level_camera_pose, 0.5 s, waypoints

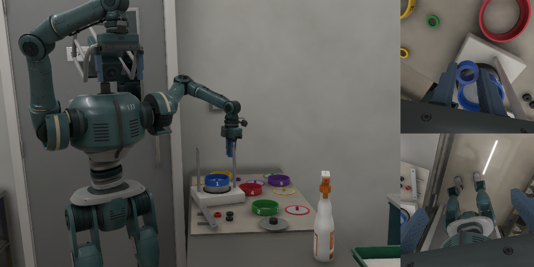R -231 29 1112, 0 100 0, -84 0 -55, 110. L 125 407 1694, -6 100 -3, 46 0 -89, 27. Base. Camera 601, -1 18 98, 100 3 0
R442507528500600500416500445110 L531602673494600497546500411027 B500500500

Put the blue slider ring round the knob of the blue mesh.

L515607653494600497549500413024
